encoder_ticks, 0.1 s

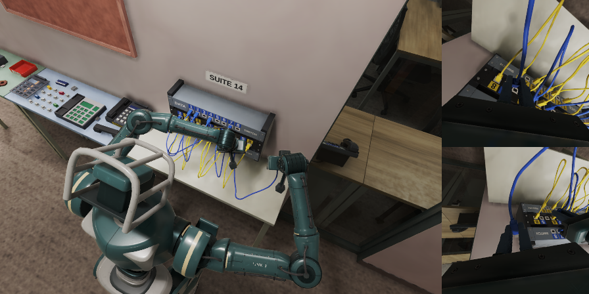R joints 128 76 -92 108 104 -88 11, 445 -342 1117, 49 21 -84, -40 92 0, 14. L joints 126 -14 -110 71 106 -69 100, 489 -157 1019, 45 -6 -89, -27 94 -21, 14. Torso joints 309. Base. Camera -128 -345 1929, 54 23 -81, 44 -90 4
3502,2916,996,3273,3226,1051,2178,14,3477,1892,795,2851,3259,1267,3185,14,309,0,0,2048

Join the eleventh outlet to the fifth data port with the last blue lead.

3492,2924,992,3280,3217,1054,2180,0,3489,1872,763,2879,3197,1292,3170,0,309,0,0,2048
